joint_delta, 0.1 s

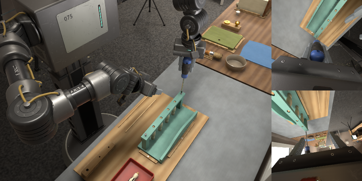R joints 90 22 -92 115 -44 2 86, 430 58 234, -9 69 -72, -99 -13 0, 84. L joints 123 25 -118 111 -67 23 -66, 493 197 282, 0 0 -100, -85 -52 0, 32. Torso joints 817. Base. Camera 860 -433 925, -49 47 -74, 71 71 -2

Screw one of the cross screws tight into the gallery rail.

R500500500501500499500500 L489504519496479495771468 B500500500
